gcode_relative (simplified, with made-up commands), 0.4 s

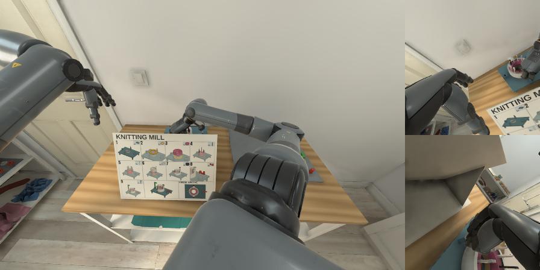R 470 -441 917, 10 -9 -99, 70 71 0, 14, tips 16 32 123, 25 58 124, 6 66 125, -14 43 56. L 603 -232 1166, 0 1 -100, -65 76 0, 96, tips 17 13 122, 29 -106 123, 6 -107 125, -18 -107 121. Base. Head -58 42. Camera 94 -70 1421, 39 -63 -67, -85 -53 0

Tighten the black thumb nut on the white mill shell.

T1 G91 G1 X-1.9 Y3.9 Z-1.1 A0.6 B0.3 C0.4 S0.0
